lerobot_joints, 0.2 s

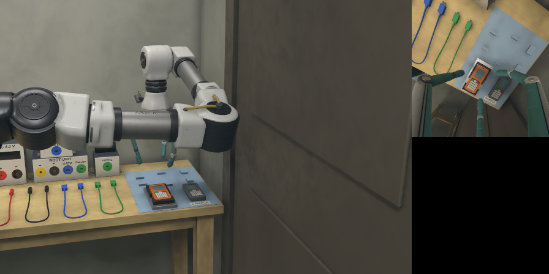R joints -34 81 59 104 -93 108 -84, 382 -517 915, 0 0 -100, 1 -100 0, 89, tips 0 -51 199, 44 25 200, -45 26 199. Torso joints 250. Base. Camera -1049 -265 1407, 92 -26 -28, -27 -96 1
{"j1.pos": -33.7, "j2.pos": 80.9, "j3.pos": 58.6, "j4.pos": 104.5, "j5.pos": -92.8, "j6.pos": 108.2, "j7.pos": -83.8, "grip.pos": 51, "thumb_x.pos": 0.0, "thumb_y.pos": -51.1, "thumb_z.pos": 199.4, "index_x.pos": 44.0, "index_y.pos": 25.4, "index_z.pos": 199.6, "middle_x.pos": -44.5, "middle_y.pos": 25.8, "middle_z.pos": 199.3, "t1.pos": 249.5, "forward.pos": 0.0, "left.pos": 0.0, "turn_left.pos": 0.0}

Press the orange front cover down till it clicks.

{"j1.pos": -33.4, "j2.pos": 87.0, "j3.pos": 56.8, "j4.pos": 99.5, "j5.pos": -90.0, "j6.pos": 106.0, "j7.pos": -83.6, "grip.pos": 51, "thumb_x.pos": 0.0, "thumb_y.pos": -51.2, "thumb_z.pos": 199.4, "index_x.pos": 44.4, "index_y.pos": 25.6, "index_z.pos": 199.6, "middle_x.pos": -44.6, "middle_y.pos": 26.0, "middle_z.pos": 199.3, "t1.pos": 249.6, "forward.pos": 0.1, "left.pos": -0.1, "turn_left.pos": 0.0}
